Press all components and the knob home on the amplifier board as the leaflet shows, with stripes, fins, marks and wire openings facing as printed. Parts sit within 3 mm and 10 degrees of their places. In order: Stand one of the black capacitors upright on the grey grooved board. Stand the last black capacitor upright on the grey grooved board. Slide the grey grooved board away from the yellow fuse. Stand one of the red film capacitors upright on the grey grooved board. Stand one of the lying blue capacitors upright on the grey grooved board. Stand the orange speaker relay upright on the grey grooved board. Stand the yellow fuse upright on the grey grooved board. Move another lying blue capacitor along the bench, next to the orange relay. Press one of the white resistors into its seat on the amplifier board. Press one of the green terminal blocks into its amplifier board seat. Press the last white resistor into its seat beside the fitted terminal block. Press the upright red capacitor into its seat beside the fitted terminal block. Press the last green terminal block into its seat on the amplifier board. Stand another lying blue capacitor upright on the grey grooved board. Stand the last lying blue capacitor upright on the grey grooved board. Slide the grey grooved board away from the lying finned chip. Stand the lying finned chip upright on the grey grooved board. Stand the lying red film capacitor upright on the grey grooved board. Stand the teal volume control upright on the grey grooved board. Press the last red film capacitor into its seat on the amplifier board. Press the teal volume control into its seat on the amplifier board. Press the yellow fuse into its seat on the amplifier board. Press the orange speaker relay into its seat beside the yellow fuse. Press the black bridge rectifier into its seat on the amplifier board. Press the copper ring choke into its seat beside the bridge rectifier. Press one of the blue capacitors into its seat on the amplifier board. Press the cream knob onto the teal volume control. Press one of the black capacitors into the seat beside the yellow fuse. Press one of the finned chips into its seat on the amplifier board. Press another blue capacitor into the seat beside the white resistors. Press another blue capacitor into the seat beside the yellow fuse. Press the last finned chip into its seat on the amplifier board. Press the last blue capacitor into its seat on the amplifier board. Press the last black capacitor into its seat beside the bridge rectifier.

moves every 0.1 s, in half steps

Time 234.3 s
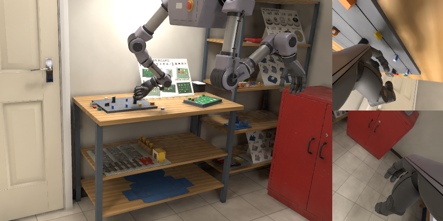C516 R641569611485598485585521548060t515509625i524584626m505584625r486585622l464584610e563554580 L457614738411511455518418446011t516471608i523435609m505456574r489460566l473462559e463534702

L550516514417520463500
L554516517423524457500
L560518518427526452500
L563518520433526447500
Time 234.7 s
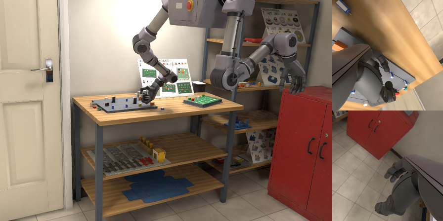C516 R641569611485598485585521548060t515509625i524584626m505584625r486585622l464584610e563554580 L469617742408515464485401498011t516471608i523435609m505456574r489460566l473462559e469536713

L567518523437528442500
L573518524443532439500
L578520526447534434500
L578518526455532432500
